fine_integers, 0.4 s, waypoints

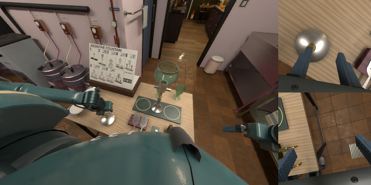R 363 -328 244, 34 1 -94, 1 -100 -1, 110. L 315 321 128, 29 10 -95, 36 -93 1, 45. Base. Head 20 49. Camera 102 27 642, 62 23 -75, 35 -94 0
36317,-32760,24378,-30847,-164,-5476,11000,31455,32103,12798,-30084,-5671,-4756,4478,0,0,0,3559,8504

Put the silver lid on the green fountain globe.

36309,-32753,24320,-30845,-160,-5463,11000,29407,33878,8490,-29301,-7984,-4359,4478,-2,0,0,3558,8501
